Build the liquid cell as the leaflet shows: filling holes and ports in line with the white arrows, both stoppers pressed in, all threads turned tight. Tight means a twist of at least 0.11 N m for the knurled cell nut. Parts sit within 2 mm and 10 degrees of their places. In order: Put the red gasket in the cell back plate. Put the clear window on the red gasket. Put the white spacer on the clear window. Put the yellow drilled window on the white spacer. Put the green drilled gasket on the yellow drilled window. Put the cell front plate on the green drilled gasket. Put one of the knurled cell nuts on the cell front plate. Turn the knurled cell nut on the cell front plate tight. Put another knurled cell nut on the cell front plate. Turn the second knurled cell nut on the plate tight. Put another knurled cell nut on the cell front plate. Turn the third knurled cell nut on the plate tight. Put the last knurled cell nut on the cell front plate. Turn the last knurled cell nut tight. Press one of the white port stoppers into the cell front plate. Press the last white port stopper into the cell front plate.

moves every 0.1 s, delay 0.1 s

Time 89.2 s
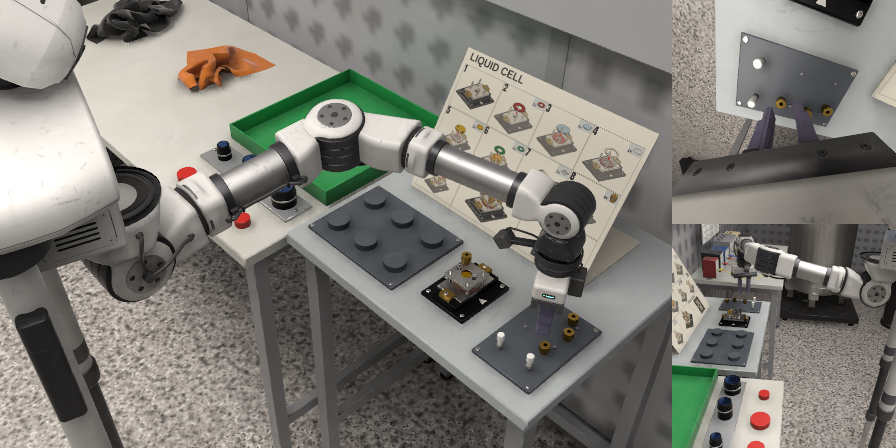C541 R574743464500600500529500596027e494677505

R502506497
hold
hold
hold
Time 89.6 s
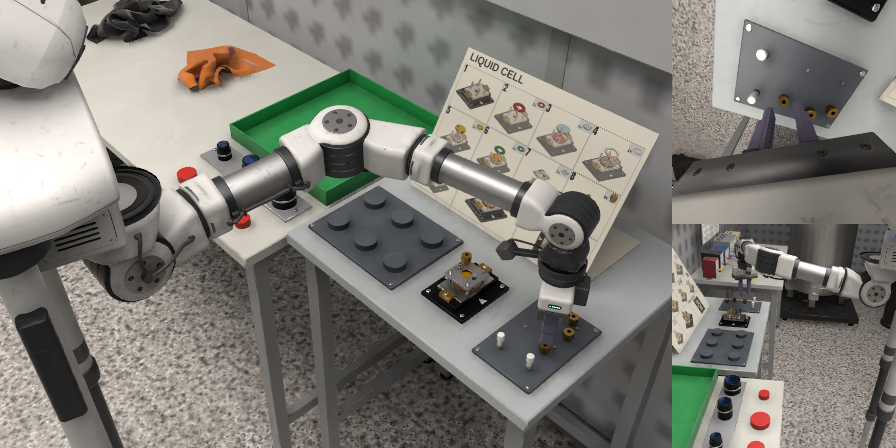C541 R575744463500600500528500596027e494677504

hold
R500505500
R500512500500499500500
R499518500
R500519500500499500500
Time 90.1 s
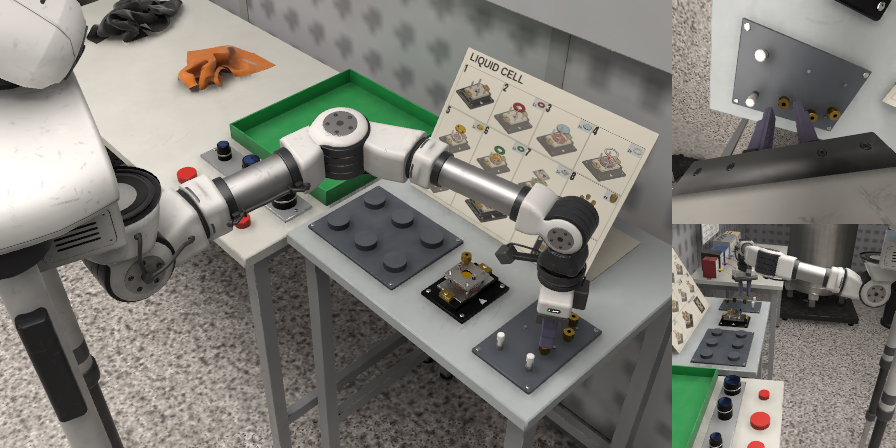C541 R575748463500600500527500596027e494679504

R500516500
R500511500
hold
hold
